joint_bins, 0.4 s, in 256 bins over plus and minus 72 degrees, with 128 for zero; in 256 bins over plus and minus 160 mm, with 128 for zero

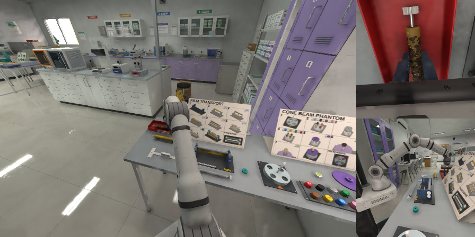R joints 20 52 63 0 64 -63, 712 -232 23, 0 0 -100, -69 72 0, 19. Torso joints 437. Base. Camera 1 105 638, 72 -42 -55, -51 -86 0

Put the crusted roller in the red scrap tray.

128 129 128 128 128 128 23 128 128 128 128
